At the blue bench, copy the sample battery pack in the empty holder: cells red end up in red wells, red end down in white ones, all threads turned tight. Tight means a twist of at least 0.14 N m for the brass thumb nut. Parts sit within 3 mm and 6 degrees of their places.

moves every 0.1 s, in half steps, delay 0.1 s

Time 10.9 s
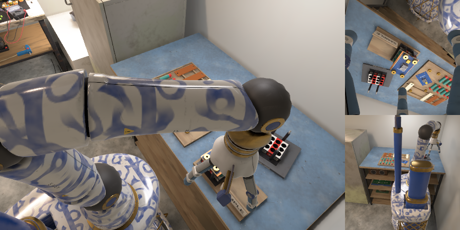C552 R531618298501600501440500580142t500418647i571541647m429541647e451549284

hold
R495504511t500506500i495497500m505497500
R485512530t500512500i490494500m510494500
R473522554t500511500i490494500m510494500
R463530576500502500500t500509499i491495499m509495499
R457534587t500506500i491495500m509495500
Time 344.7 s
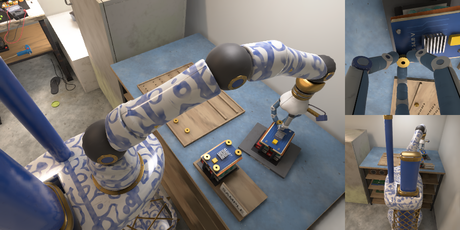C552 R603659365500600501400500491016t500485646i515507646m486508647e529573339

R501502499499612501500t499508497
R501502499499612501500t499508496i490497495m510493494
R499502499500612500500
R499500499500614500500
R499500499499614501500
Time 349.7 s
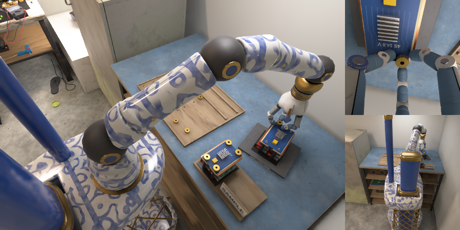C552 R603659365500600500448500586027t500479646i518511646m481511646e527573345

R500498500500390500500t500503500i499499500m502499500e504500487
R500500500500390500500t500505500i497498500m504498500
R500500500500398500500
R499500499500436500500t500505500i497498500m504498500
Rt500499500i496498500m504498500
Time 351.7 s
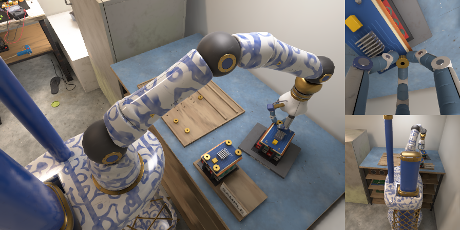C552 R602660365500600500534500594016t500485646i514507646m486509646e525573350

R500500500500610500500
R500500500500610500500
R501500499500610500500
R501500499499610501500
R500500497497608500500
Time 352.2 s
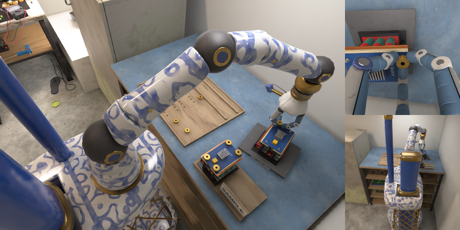C552 R602660365500600501598500518016t500485646i514507646m486509646e524575355

R500500497497608500500
R500500497499610499500i489498495e493512524
R500500497500610500500
R500500497500610500500
R500500497499610501500
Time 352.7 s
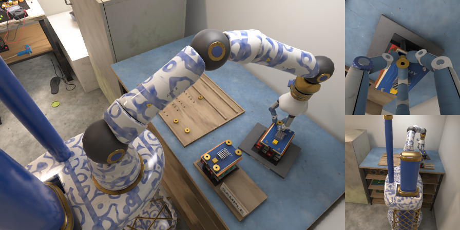C552 R603660366500600500566500425016t500484646i514508646m486509646e523578361

R500500497497610500500
R499500496497610500500
R497500497500610500500
R499500496500610500500t500507497i491499497m507494496
R499500496499610501500t500502499i497500499m503498499e497518520
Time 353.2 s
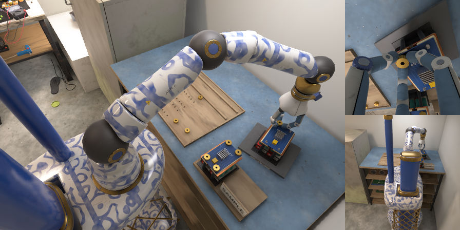C552 R603660365500600501469501405016t500484647i514508646m486509646e522581364

R499500499499594501500t500499500i501500500m500501500
R499500499497516500500i501501500m499501500
R499500499500434500500t500499500i502502500m499501500
R499500499500398500500t500498500i502502500m498501500
R499500499500390500500t500498499m498502499
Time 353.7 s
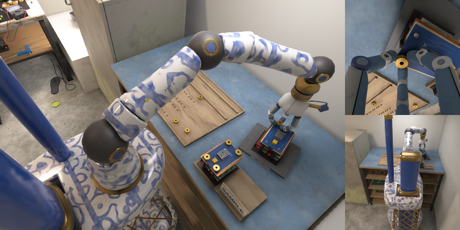C552 R603660365500600500430500428020t500482647i515508646m484509647e522583366

R499500501503390500500t500498499m497502500
R501500501503390500500m499501500
R500498500500390500500t500499500i501501500e501492487
R500500500500392500500
R500500500503390500500i501501500
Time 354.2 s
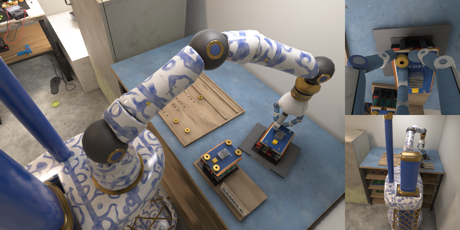C552 R603660365500600500525500403025t500479646i516509646m482511646e523579362

R501498499503390500500
R500502497500392500500m499504501
R500500500500392500500i501500501m499501501
R500498500501390501500e505494486
R500500500503390500500
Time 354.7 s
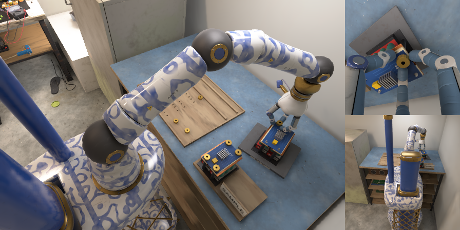C552 R602660365500600500596500473026t500479646i518510646m482511646e524576357

R500500500503390500500
R500500500500392500500
R500500500500390500500
R499500501500392500500m499501500
R500500500501392501500
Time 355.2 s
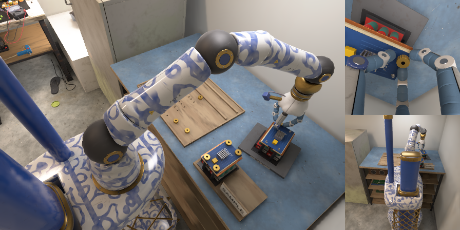C552 R602660365500600500564500577027t500479646i519511647m482511647e525574352

R500500500501390501500
R500498500501390499500
R500498500501390499500
R500498500500392500500e505500486
R500500500500392500500
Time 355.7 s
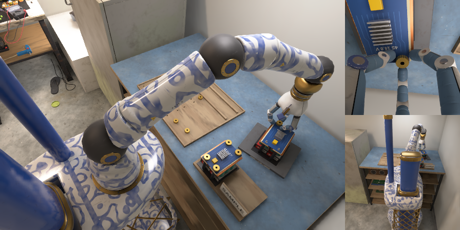C552 R602660365500600500477500597027t500479646i519511647m481511647e527572346

R500500500501390501500
R500500500501390501500t500502500i497499500m502498500
R500500500501390499500t500505500i495497500m504497500
R500498500501398499500
R500498500500438500500t500505500i495497500m505498500
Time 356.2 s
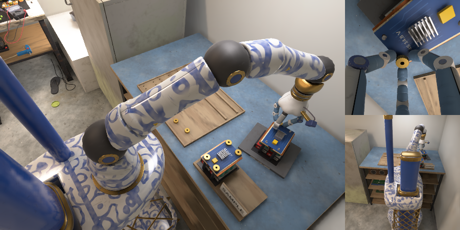C552 R603660365500600500402500519023t500481646i516510647m483510647e529573341

R500500500500478500500t500499500i495497500m505498500
Rt500502499i497498498m503499498
Rt500506497i493496496m507496496
R500502500500508500500t500510496i490494494m511495494
R499500501500546500500i489494494m511494494
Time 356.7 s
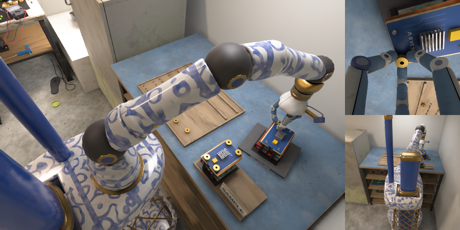C552 R603660365500600500400500492018t500482647i513508647m485508647e529573339

R499500501500588500500
R500500500500606500500e492500526
R500500500500610500500
R500500500499610501500i488496494m509493495
R500500500499610501500
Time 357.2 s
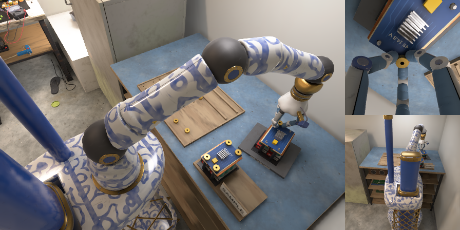C552 R603660365500600500416500554016t500484646i514506647m486509646e528572344

R500500500500610500500
R500500500499610499500
R500500500499610501500
R500500500499608501500
R500500497500610500500
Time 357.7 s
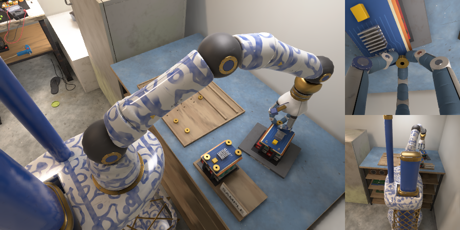C552 R602660365500600500514500599016t500484646i513506646m486509646e526573349

R500500497499610499500i488497494m509492495
R499500499499610501500e493508527
R499500499499608501500
R500500497499610501500
R500500497499610499500
